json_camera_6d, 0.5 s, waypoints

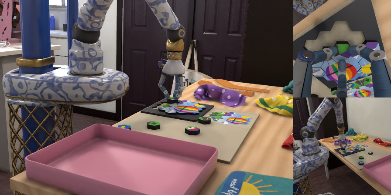R 107 -8 1375, -2 97 25, 100 1 8, 27, tips 0 -20 145, 20 11 145, -18 10 146. Base. Camera 382, 3 -97 -24
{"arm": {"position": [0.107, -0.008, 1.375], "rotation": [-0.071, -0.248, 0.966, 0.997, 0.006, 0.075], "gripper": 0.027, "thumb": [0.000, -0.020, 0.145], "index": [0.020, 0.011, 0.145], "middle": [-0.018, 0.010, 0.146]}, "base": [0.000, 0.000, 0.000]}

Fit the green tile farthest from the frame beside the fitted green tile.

{"arm": {"position": [0.105, -0.003, 1.376], "rotation": [-0.063, -0.248, 0.967, 0.998, 0.008, 0.067], "gripper": 0.012, "thumb": [0.000, 0.003, 0.132], "index": [-0.008, -0.005, 0.126], "middle": [0.011, -0.006, 0.125]}, "base": [0.000, 0.000, 0.000]}
